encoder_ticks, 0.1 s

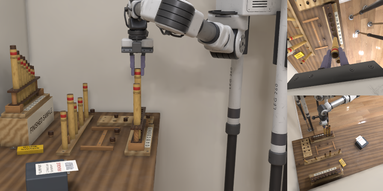R joints -45 106 75 137 68 88 15, 515 -147 1024, 0 -1 -100, -94 33 -1, 23. Torso joints 656. Base. Camera 898 1299 1308, -26 -93 -24, -96 27 -1
1540,3256,2898,3607,2823,3046,2221,23,656,0,0,2048

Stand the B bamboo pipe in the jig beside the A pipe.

1539,3245,2907,3613,2837,3046,2218,20,656,0,0,2048
